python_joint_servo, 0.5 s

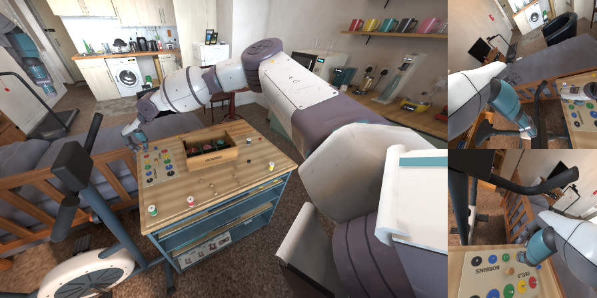R joints 127 42 -121 85 102 -32 1, 865 -194 149, 1 0 -100, 79 61 1, 20, tips 22 38 154, 34 77 155, 9 78 155. L joints 109 10 -47 83 41 -109 47, 831 -41 492, 0 0 -100, -100 0 0, 119, tips 22 14 152, 30 -130 154, 6 -130 154. Torso joints 469. Camera 180 -61 619, 52 -56 -64, -73 -68 0
right.servo_j([2.222, 0.730, -2.116, 1.478, 1.773, -0.552, 0.014])
right.gripper.move(0.020)
right.move_thumb(0.022, 0.038, 0.154)
right.move_index(0.034, 0.077, 0.155)
right.move_middle(0.009, 0.078, 0.155)
left.servo_j([1.894, 0.183, -0.814, 1.443, 0.712, -1.902, 0.813])
left.gripper.move(0.119)
left.move_thumb(0.022, 0.014, 0.152)
left.move_index(0.030, -0.130, 0.154)
left.move_middle(0.006, -0.130, 0.154)
torso.move(0.469)

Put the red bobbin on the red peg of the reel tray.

right.servo_j([2.317, 0.935, -2.144, 1.604, 1.776, -0.613, -0.031])
right.gripper.move(0.024)
right.move_thumb(0.022, 0.036, 0.154)
right.move_index(0.034, 0.080, 0.155)
right.move_middle(0.009, 0.080, 0.155)
left.servo_j([1.892, 0.185, -0.814, 1.443, 0.712, -1.900, 0.812])
